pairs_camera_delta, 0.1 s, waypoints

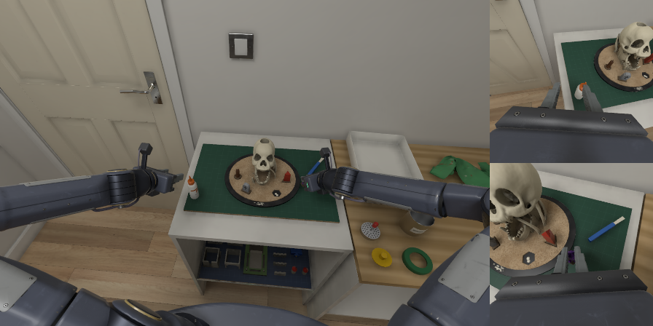R 222 56 861, -24 2 97, 94 -26 24, 12. L -229 37 757, 25 -8 97, 94 25 -22, 44. Base. Head 6 48. Camera 746, 0 -67 -74

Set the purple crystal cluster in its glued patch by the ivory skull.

R: position x=-40 y=+17 z=-24 rotation rx=+0.0 ry=-2.4 rz=-2.8 grip=-12 | L: position x=+0 y=+0 z=+0 rotation rx=-0.3 ry=-0.4 rz=-0.4 | base forward=+0 left=+0 turn_left=+0.0 | head pan=-0.4 tilt=+0.0
